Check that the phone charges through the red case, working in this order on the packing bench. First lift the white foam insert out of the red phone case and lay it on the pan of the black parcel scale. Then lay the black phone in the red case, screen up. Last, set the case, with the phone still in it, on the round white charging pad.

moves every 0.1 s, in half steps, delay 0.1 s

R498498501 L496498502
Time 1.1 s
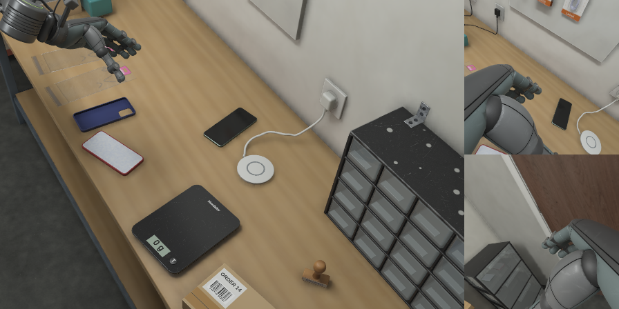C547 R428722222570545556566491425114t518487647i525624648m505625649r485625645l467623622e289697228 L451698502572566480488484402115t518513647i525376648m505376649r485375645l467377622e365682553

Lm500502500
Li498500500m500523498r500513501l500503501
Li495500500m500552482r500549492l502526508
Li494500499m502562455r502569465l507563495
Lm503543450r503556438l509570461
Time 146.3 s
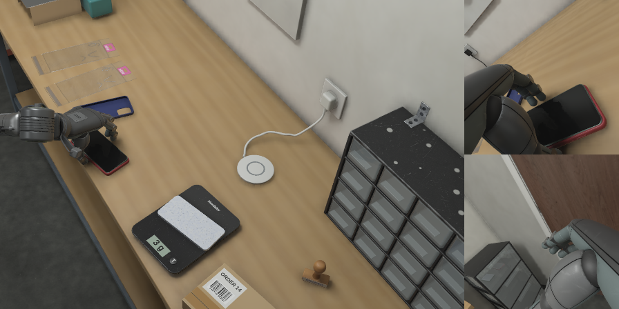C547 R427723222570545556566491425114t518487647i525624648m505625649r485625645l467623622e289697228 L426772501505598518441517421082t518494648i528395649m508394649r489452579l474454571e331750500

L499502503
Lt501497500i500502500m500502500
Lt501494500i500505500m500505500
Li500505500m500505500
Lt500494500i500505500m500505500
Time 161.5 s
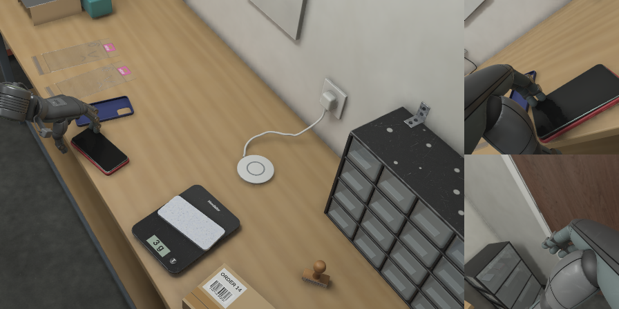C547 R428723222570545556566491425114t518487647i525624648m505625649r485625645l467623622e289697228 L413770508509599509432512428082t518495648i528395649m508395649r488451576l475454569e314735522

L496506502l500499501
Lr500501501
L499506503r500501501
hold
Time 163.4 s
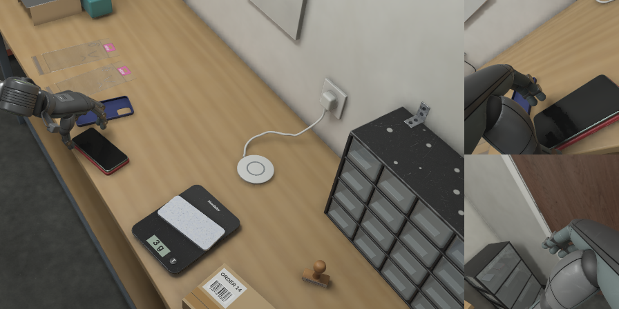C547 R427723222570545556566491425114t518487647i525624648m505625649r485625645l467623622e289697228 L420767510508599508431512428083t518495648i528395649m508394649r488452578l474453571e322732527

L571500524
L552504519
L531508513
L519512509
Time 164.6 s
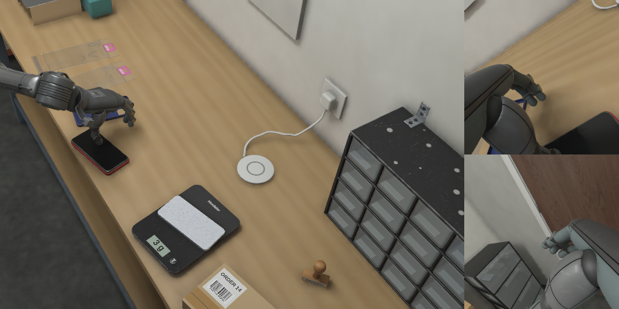C547 R427723222570544556566491425114t518487647i525624648m505625649r485625645l467623622e289697228 L436769515507600506430509429082t516494647i528395649m508395649r488452578l474453571e336730529

L494544507507498495500t505501501
L496546506
Lt506502501
Lt507503501
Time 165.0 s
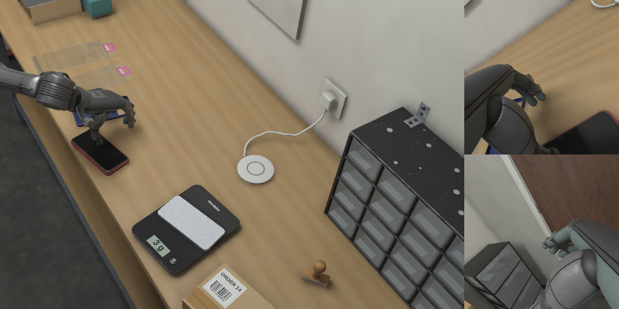C547 R427723222570544556566491425114t518487647i525624648m505625649r485625645l467623622e290697229 L436769514506600505430508429080t515492647i528395649m508395649r488452578l474453571e337730530

L495544509510498492500t507504502
Lt508504502
Lt508505502
Lt509506501
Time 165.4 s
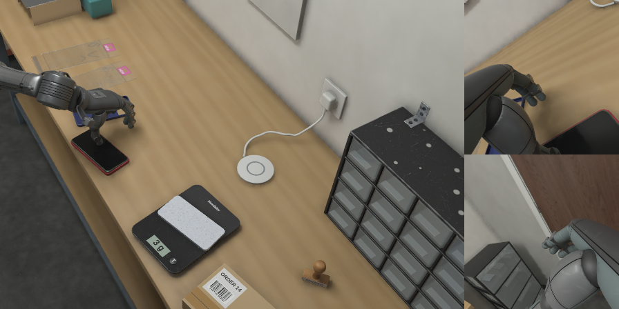C547 R427723222570544556566491425114t518487647i525624648m505625649r485625645l467623622e290697228 L436769514505600505430507429079t515491648i528395649m508395649r488452578l474453571e337730530

L497546508
L497548508t509507501
L497550508
L496552506t509507500
L496554506t510508500
Lt510508500
Lt510508501
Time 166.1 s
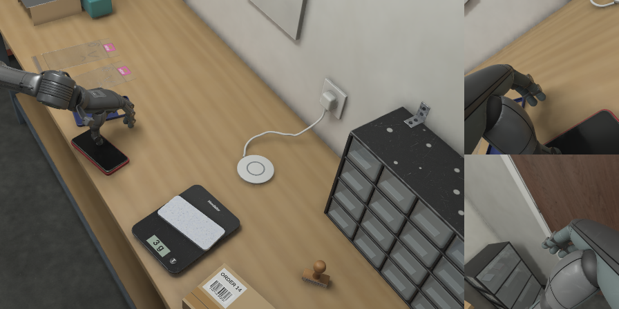C547 R427723222570544556566491425114t518487647i525624648m505625649r485625645l467623622e290697228 L436769514505600505429507430080t517493648i528395649m508395649r488452578l474453571e337729530

Lt510508501
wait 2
L496546500
L496536500t510507500
L496528500
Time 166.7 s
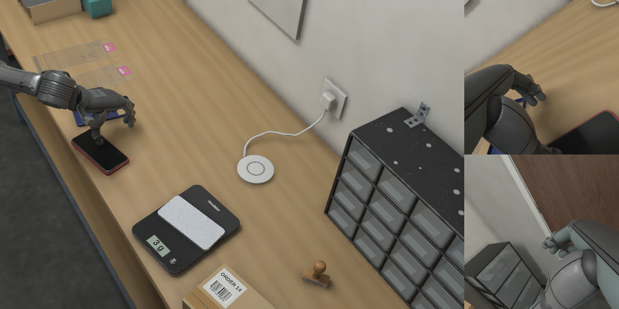C547 R427723222570544556566491425114t518487647i525624648m505625649r485625645l467623622e289697228 L436769515505600505429507430081t518493648i528395649m508395649r488452578l474453571e337729530

L496518502
L497508503
L497500503t505504500
L496492502t503501500
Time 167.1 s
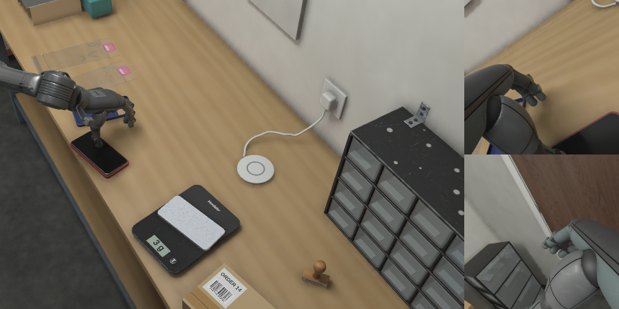C547 R427723222570545556566491425114t518487647i525624648m505625649r485625645l467623622e289697228 L436769515506600506430508429087t523500648i528395649m508395649r488452578l474453571e336730530

L494484500t501499500
L491482493t497496500
L486482487t494495500
L482488477t494495499
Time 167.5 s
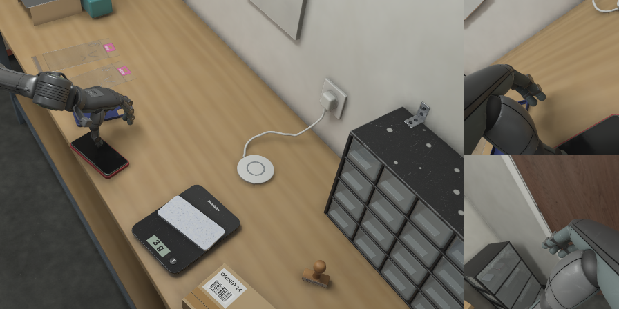C547 R428722222570545556566491425114t518487647i525624648m505625649r485625645l467623622e289697228 L435767514509599508431512429086t523498648i528395649m508395649r488452578l474453571e335730529

L480496474
L480502474t498499500
L482508477
L487512484
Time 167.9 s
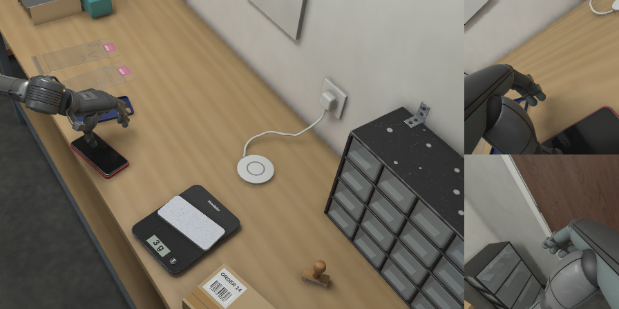C547 R428723222570545556566491425114t518487647i525624648m505625649r485625645l467623622e289697228 L432766510509599509431513429082t518494648i528395649m508395649r488452578l474453571e334734526

L492516490
L497520497
L498520501
L499522503
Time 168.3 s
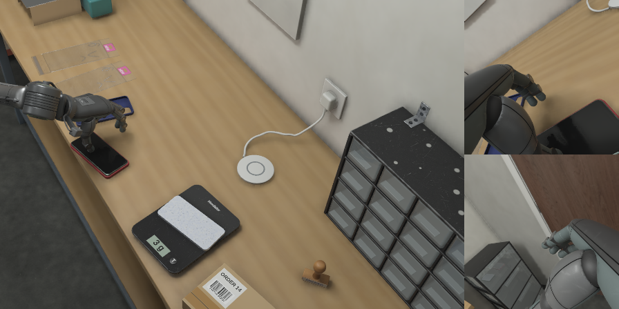C547 R428722222570545556566491425114t518487647i525624648m505625649r485625645l467623622e289697228 L431768508509599509431513429082t517494648i528395649m508395649r488452578l474453571e332737522

L497528503
L498536505
L499542507
L499546507t502502500
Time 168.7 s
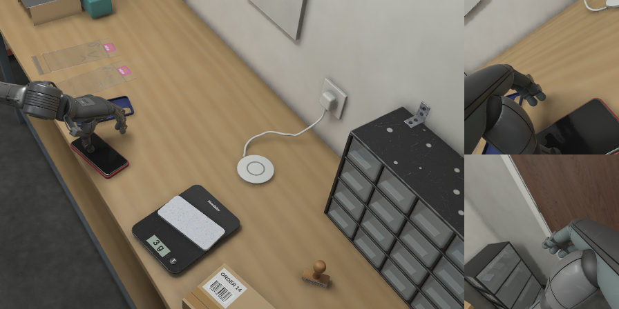C547 R427723222570544556566491425114t518487647i525624648m505625649r485625645l467623622e289697228 L431769507508599507430511429080t516492648i528395649m508395649r488452578l474453571e332737522

L498548510t503503500
L497540508505498496500t504503501
hold
Lt504504502
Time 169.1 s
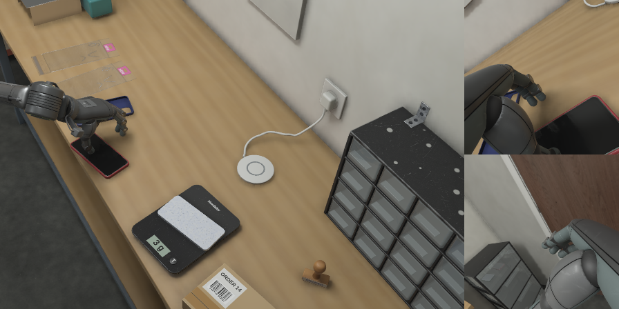C547 R427723222570544556566491425114t518487647i525624648m505625649r485625645l467623622e290697228 L431771507506600505430508429080t516492647i528395649m508395649r488452578l474453571e332737522

Lt505505502
hold
Lt505506501
L497534508t506507501
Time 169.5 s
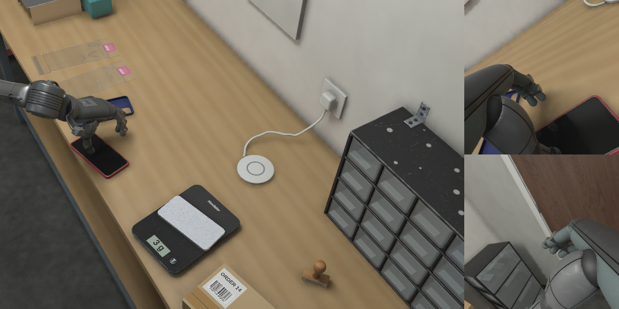C547 R427723222570544556566491425114t518487647i525624648m505625649r485625645l467623622e290697228 L431770507506600505430507429079t516491648i528395649m508395649r488452578l474453571e333736523

L497524508
L497516508t506508500
L498506505
L497496503
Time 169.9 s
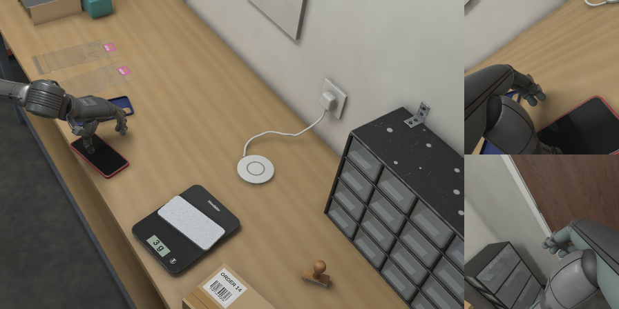C547 R427723222570544556566491425114t518487647i525624648m505625649r485625645l467623622e289697228 L431770508506600505430508429081t518493649i528395649m508395649r488452578l474453571e333736524

L496486502t504506500
L504478498t502503500
L514474498t498497500
L535480496t496495499
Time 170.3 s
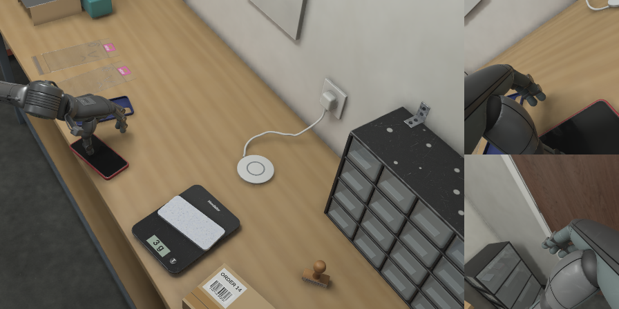C547 R428723222570545556566491425114t518487647i525624648m505625649r485625645l467623622e289697228 L431768508508599508431511429088t522500648i528395649m508395649r488452578l474453571e332737523

L558488493
L570496490t498498500
L571504488
L559510490
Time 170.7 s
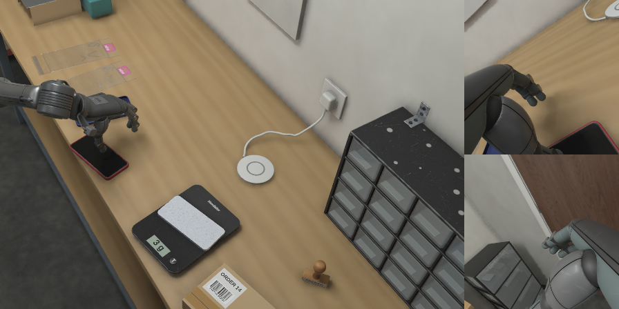C547 R428723222570545556566491425114t518487647i525624648m505625649r485625645l467623622e289697228 L441766506509599508431512429083t518495648i528395649m508395649r488452578l474453571e341738520

L539514494
L521518498
L507520501
L503522501
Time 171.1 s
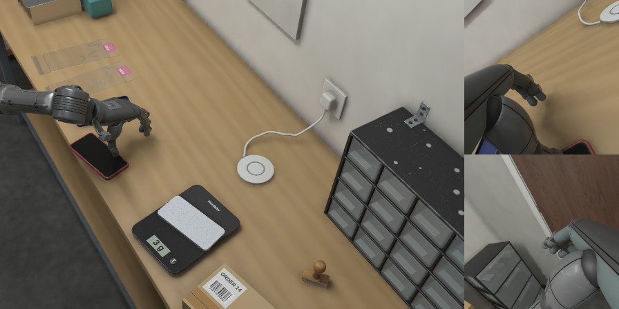C547 R428723222570545556566491425114t518487647i525624648m505625649r485625645l467623622e289697228 L448769505508599509431512429082t518495648i528395649m508395649r488452578l474453571e348741515

L499524503
L499532503t500499500
L497538503
L498540505
